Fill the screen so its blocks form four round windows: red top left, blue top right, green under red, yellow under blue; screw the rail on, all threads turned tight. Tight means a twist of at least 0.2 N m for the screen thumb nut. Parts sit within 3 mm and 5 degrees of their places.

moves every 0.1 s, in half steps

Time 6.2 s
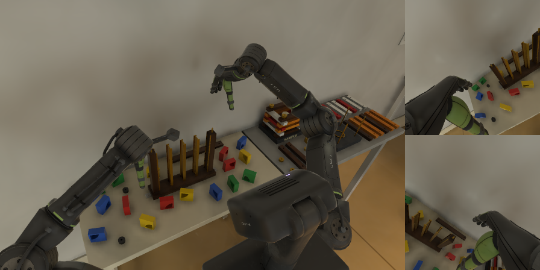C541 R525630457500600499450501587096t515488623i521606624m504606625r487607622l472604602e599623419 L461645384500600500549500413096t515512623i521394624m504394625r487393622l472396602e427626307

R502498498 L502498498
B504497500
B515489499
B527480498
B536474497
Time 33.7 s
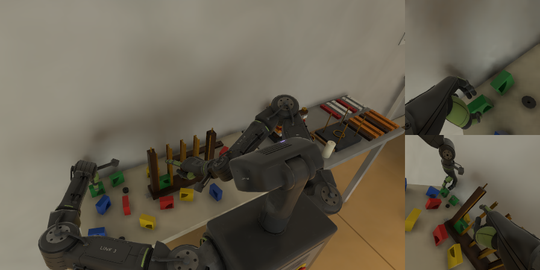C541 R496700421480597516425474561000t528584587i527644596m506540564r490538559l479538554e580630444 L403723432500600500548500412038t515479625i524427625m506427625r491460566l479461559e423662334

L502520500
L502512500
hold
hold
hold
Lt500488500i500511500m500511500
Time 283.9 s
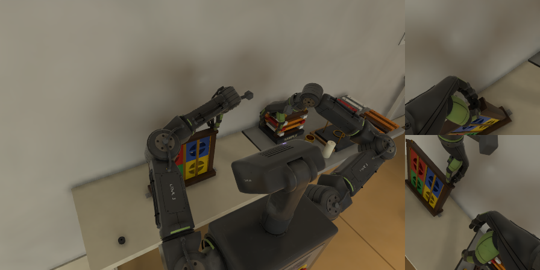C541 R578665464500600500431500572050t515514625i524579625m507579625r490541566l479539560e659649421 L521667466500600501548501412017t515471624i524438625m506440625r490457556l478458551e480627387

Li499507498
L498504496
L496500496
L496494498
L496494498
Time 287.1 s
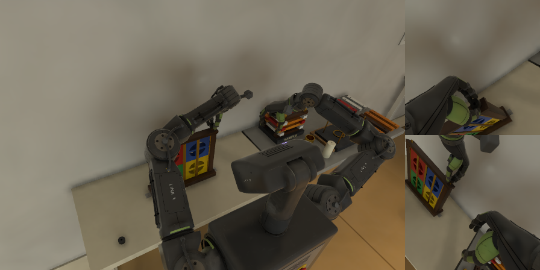C541 R578665464500600500431500572050t515514625i524579625m507579625r490541566l479539560e659649421 L521666466500600500548500412018t515472624i523438625m506439625r490457556l478458551e480627387

L498502496
L498504496
L500504496
L500506496
Lt501489497m500504499
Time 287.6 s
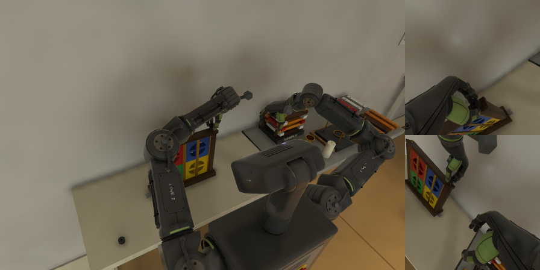C541 R578665464500600500431500572050t515514625i524579625m507579625r490541566l479539560e659649421 L521667466500600501548501412018t515471624i523438625m506439625r490457556l478458551e479627387

L500506498t501487497i499507498m500505499
Lt501486496m500506498
hold
hold
L502500498
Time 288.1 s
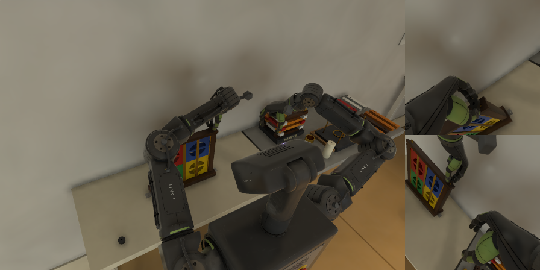C541 R578665464500600500431500572050t515514625i524579625m507579625r490541566l479539560e659649421 L520667466500600501548501412017t515471624i523438625m506439625r490457556l478458551e479627387

L504496498
L504494498
Lt501489497m500505498
hold
hold
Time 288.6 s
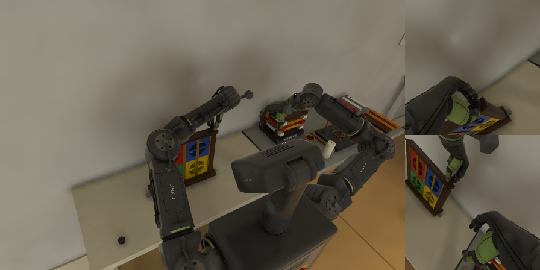C541 R578665464500600500431500572050t515514625i524579625m507579625r490541566l479539560e659649421 L521666466500600500548500412018t515471624i524438625m506439625r490457556l478458551e480627387

Lt502488497
hold
Lt501490497i499506498m500504498
hold
L500500496
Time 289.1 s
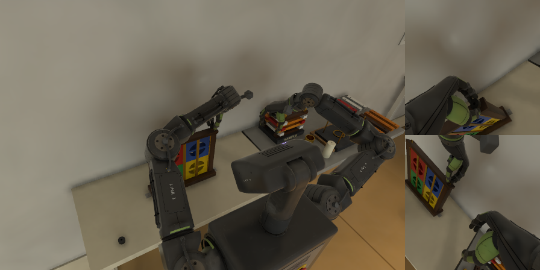C541 R578665464500600500431500572050t515514625i524579625m507579625r490541566l479539560e659649421 L521666466500600500548500412018t515471624i524438625m506439625r490457556l478458551e480627387

L500502496t501490498
L498504496
L498506498
L498508498
Lt501487497i499506498
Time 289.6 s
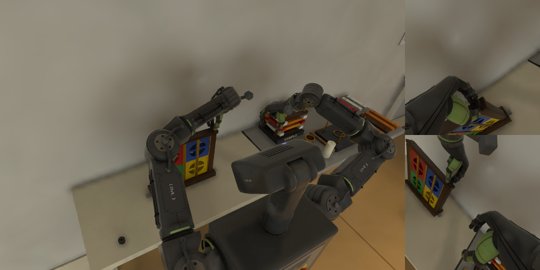C541 R578665464500600500431500572050t515514625i524579625m507579625r490541566l479539560e659649421 L521667466500600501548501412018t515472624i524438625m506440624r490457556l478458551e479627387

Lt501486496i499507498m500504499
L498508498t501485496
hold
Lm500505499
hold
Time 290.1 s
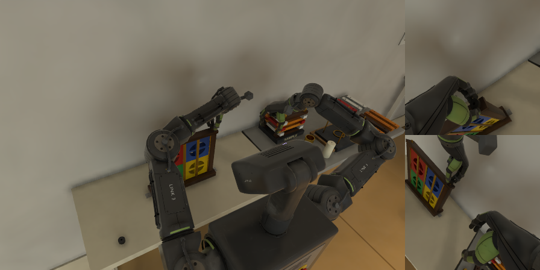C541 R579665464500600500431500572050t515514625i524579625m507579625r490541566l479539560e659649421 L521667466500600501548501412017t515471624i524439625m506440625r490457556l478458551e479627387

L498506498
L498502498
L496496498498500500500
L496494498
Lt501488497i498507498m500505498
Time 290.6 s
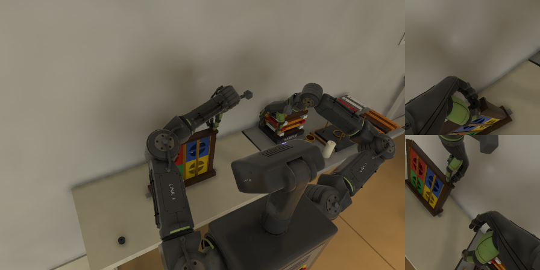C541 R578665464500600499431500572050t515514625i524579625m507579625r490541566l479539560e659649421 L521667466500600500548500412017t515471624i524438625m506439626r490457556l478458551e480627387

Lt501491497i498506498m500504498
hold
hold
Lt501490498
hold
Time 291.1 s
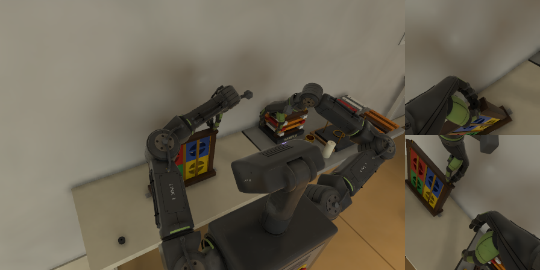C541 R578665464500600500431500572050t515514625i524579625m507579625r490541566l479539560e659649421 L521666466500600500548500412018t515472624i523438625m506440625r490457556l478458551e480627387

L500496496
L501498494
L501500494
L502502496
L500504496
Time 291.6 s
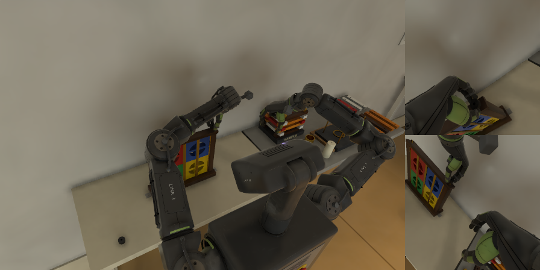C541 R578665464500600500431500572050t515514625i524579625m507579625r490541566l479539560e659649421 L521667466500600500548500412018t515472624i523438625m506440625r490457556l478458551e480627387

L500506496
Lt501488497
Lt502487497
L500506498t502486496i499507498m500504498
Lt502485496m500505498
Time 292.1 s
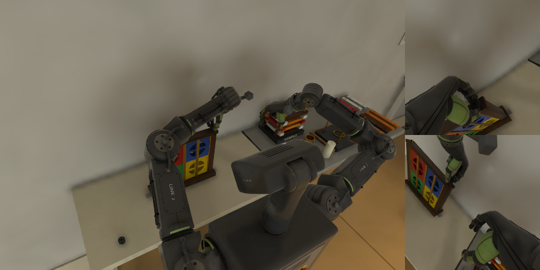C541 R578665464500600500431500572050t515514625i524579625m507579625r490541566l479539560e659649421 L521667466500600500548500412018t515471624i523438625m506440625r490457556l478458551e479627387

hold
hold
L500500496
L500496496
L500494498
L502494498t501488497i499507498m500504499
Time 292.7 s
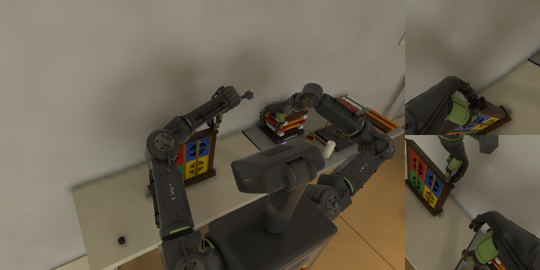C541 R578665464500600499431500572050t515514625i524579625m507579625r490541566l479539560e659649421 L521667466500600500548500412018t515471624i523438625m506439625r490457556l478458551e480627387

L502494498t501490497i499506498m500503499
Lt501490498
hold
hold
L498498498
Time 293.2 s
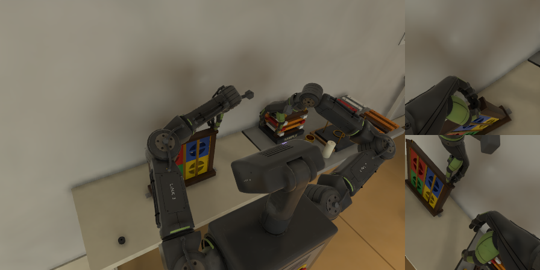C541 R578665464500600500431500572050t515514625i524579625m507579625r490541566l479539560e659649421 L522666466500600500548500412018t515471624i523438625m506439625r490457556l478458551e480627388

L498498500
hold
L500500498
hold
L500498496
hold
